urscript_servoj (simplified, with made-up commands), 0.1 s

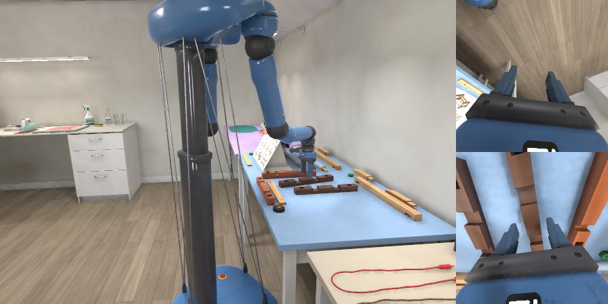R joints -16 16 69 0 -85 33, 508 -88 882, 0 1 -100, 29 96 1, 58. L joints 83 -6 129 0 -111 -58, 119 548 1070, 2 22 -98, -44 88 18, 60. Torso joints 845. Base. Camera -671 -1142 1371, 52 82 -23, 84 -54 -3
right: servoj([-0.2875, 0.2750, 1.2081, 0.0068, -1.4844, 0.5785])
right: rq_move(98)
left: servoj([1.4531, -0.1000, 2.2532, -0.0020, -1.9340, -1.0048])
left: rq_move(92)
set_torso([0.845])
set_base([0.000, 0.000, 0.0000])

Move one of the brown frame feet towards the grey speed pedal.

right: servoj([-0.2868, 0.2937, 1.1027, 0.0071, -1.3958, 0.5766])
left: servoj([1.4529, -0.1007, 2.2543, -0.0022, -1.9341, -1.0046])
set_base([0.000, 0.000, 0.0001])
